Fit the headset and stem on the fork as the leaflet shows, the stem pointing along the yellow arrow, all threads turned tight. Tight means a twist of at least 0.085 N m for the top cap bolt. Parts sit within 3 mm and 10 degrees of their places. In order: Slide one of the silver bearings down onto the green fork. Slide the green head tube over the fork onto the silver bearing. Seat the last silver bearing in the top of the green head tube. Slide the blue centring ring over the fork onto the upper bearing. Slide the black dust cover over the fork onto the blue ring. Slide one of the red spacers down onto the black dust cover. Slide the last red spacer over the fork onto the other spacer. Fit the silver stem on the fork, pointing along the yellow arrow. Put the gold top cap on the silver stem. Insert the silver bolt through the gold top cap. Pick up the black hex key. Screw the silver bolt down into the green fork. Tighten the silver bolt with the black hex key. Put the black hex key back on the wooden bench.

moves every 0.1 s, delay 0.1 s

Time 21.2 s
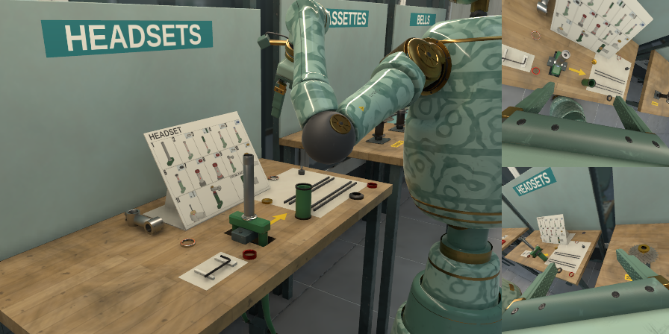C518 R667536664409540509514510599110e733557604 L519544515486586549553465577110e530546435

hold
B500500503
B501500511
B503499522
B505499533
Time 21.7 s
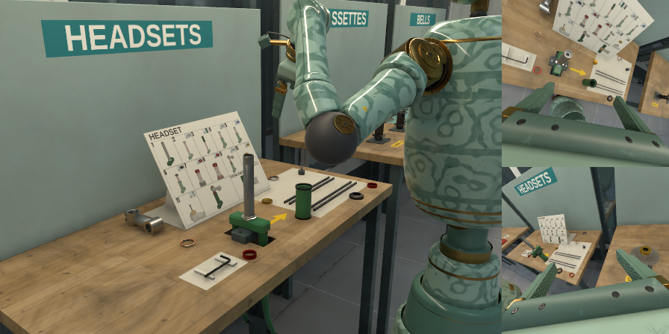C518 R661535665408540506511510599110e730557607 L519544512485586548550465579110e532546432

B506499543
B507498552
B507498560
B508498566
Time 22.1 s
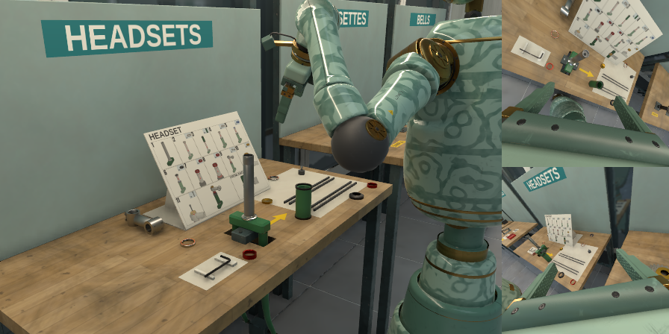C518 R636536670409540491495510599110e713557623 L519544496477586545537465586110e545546420

B509498571
B510498575
B510498577
B510498577
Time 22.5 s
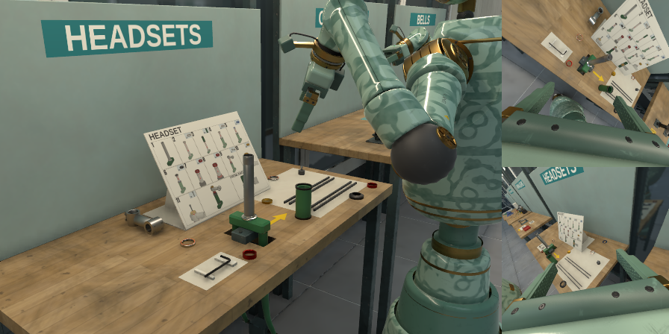C518 R599536669413540471473510596110e684557641 L524544473468586539517465592110e567546405

B510498576
B510498573
L500500500 B509498568
B508498562
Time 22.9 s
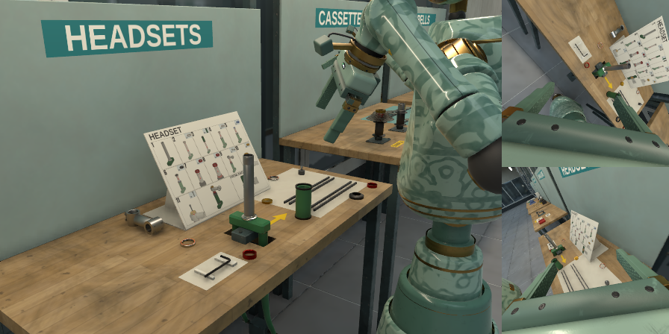C518 R562536660422540452452510587110e652557652 L534544453460586531496465594110e591546395

B507498555
B506499547
B505499537
B503499526
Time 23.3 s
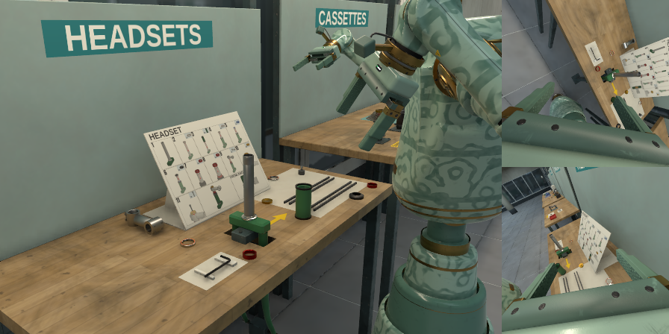C518 R539536649430540441439510579110e631557655 L543544440456586524481465592110e607546392

B502500515
hold
hold
hold
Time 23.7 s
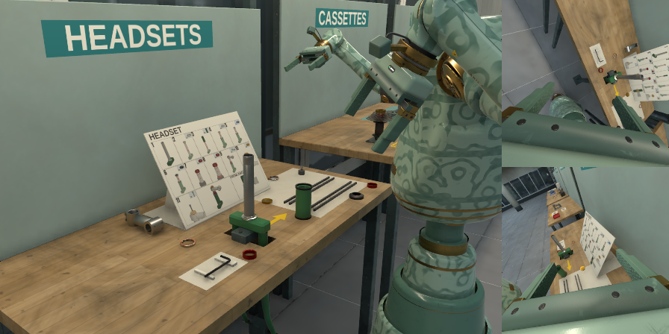C518 R537536648431540439438510578110e627557656 L545544438455586523480465591110e610546392

hold
hold
L499500501501502500500
L498501503502505501500
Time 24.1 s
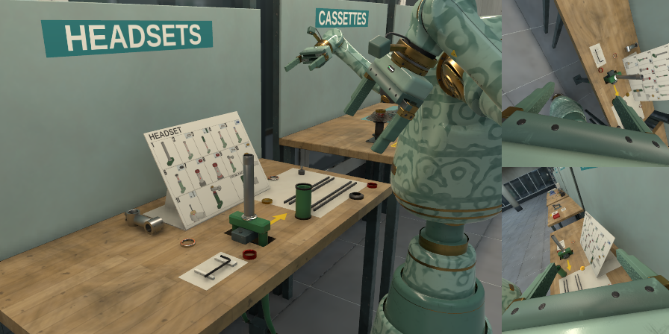C518 R537536648431540440438510578110e627557656 L544544439456586524481464591110e610546392

L496501506504508502500
L493500510506512503500
L490500513508516504500
L488500516511519506500
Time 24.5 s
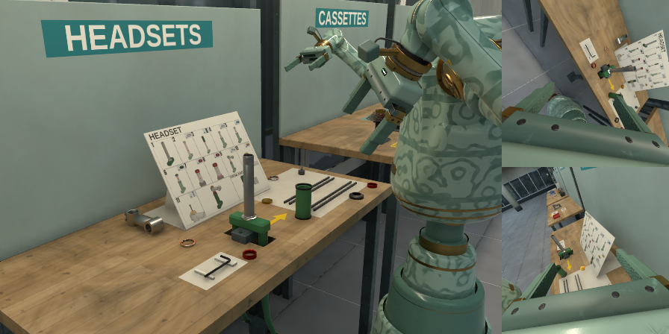C518 R537536648431540440438510578110e627557656 L541545443458580543503454589110e609549393

L485498519515521510500
L482495522518522513500
L479491524521522517500
L475486525524520520500e489524513
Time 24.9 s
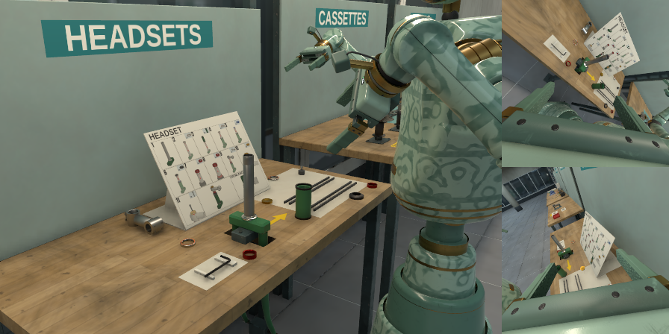C518 R537536648431540440438510578110e627557656 L533543452462559571537439570110e606558397

L471482523528516523500e487524515
L466479520530511525500e485526517
L459478516532505526500e482526520
L451480512533498525500e479525523
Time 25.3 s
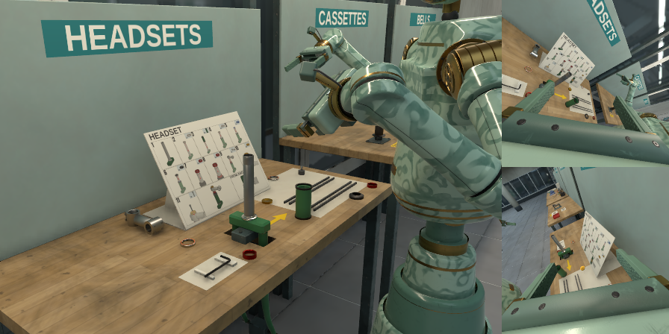C518 R537536648431540440438510578110e627557656 L518534460464508593571438533110e598568403

L444487508532491521500e477524525
L437496506529484516500e474522527
L431508508524479510500e473519528
L428523513518476503500e471516530
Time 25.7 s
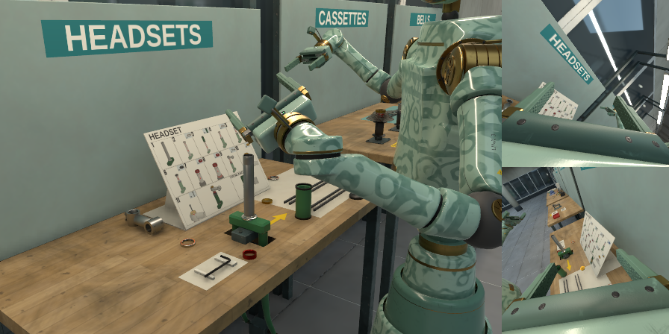C518 R537536648431540440438510578110e627557656 L490532463450460577581447525110e586576414

L428538521511475496500e471512530
L431551531503476490500e470508531
L439562541494479485500e470504531
L449570549486482483500e470500529
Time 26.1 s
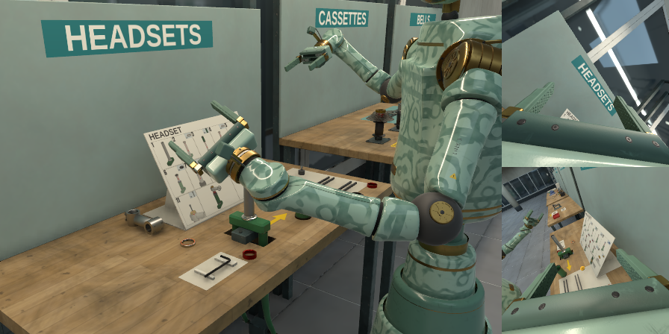C518 R537536648431540440438510578110e627557656 L457557477421468551558436550110e571580427

L460576553480486481500e471497528
L473577554475492481500
L485573552471497482500e474491526
L494569546468500484500e476488524
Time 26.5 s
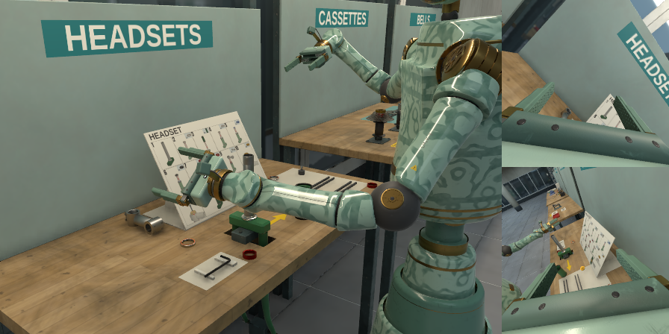C518 R537536648431540440438510578110e627557656 L445586497412504547537445575110e559578440

L502563538468503485500e478487521
L506554529470505487500e480487519
L509546520472507489500e483488516
L510537513474507491500e485488514
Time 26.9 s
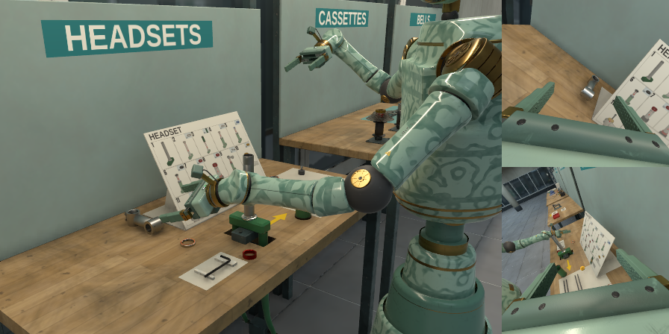C518 R537536648431540440438510578110e627557656 L447611511420542542535476591110e550573449

L509529509478507493500e488489512
L507522505482506494500e490491510
L506515502487504495500e493493507
L504509500492503497500e496495505
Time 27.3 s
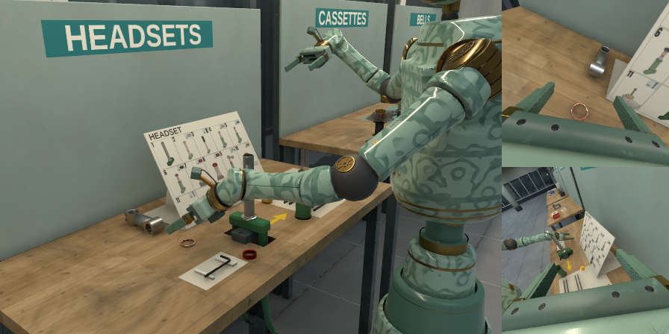C518 R537536648431540440438510578110e627557656 L450622514429562534542499591110e546570453

L502504500496502499500
hold
hold
hold
hold
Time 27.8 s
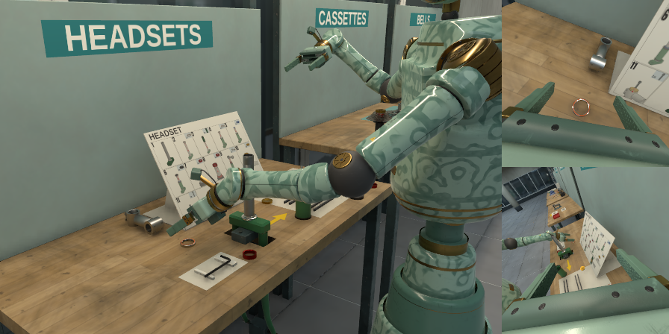C518 R537536648431540440438510578110e627557656 L450623514430563534543500590110e545569454

L501498499
hold
hold
hold
L501506500500500500460
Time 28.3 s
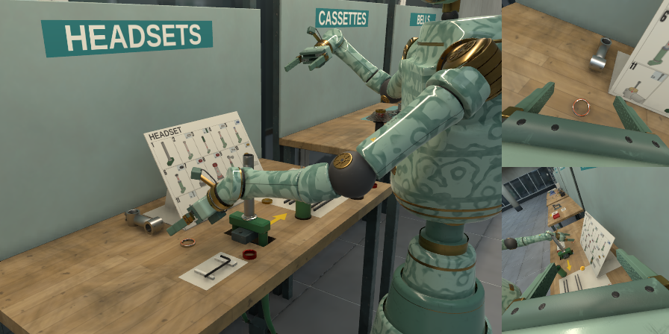C518 R537536648431540440438510578110e627557656 L451623514430563534543500590110e545569453

L502513500500500500460
L503521500500500500462
L504526499
L503522499
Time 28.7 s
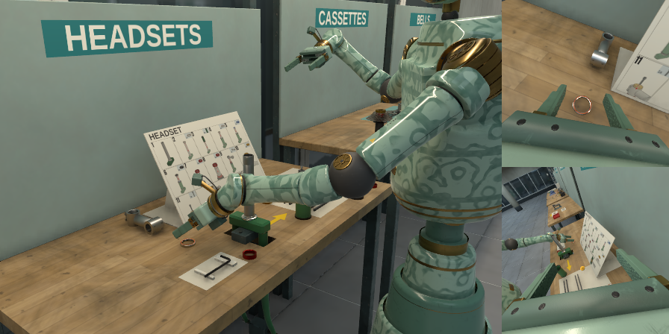C518 R537536648431540440438510578110e627557656 L451630514430563534543500590057e546571457

L502514500
hold
L500501500
hold
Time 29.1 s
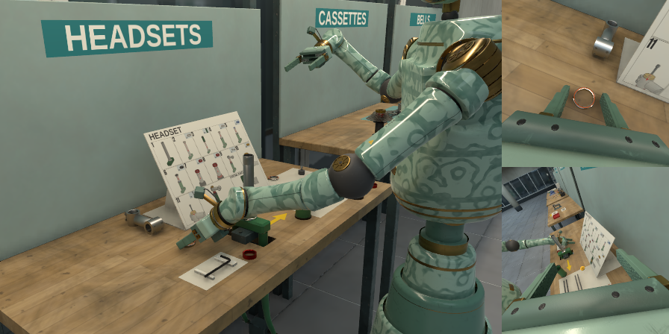C518 R537536648431540440438510578110e627557656 L452635514430563534543500590057e547572459

L500499500500500500460
L500499500500500500460
L500499500500500500460
L501499500500500500490
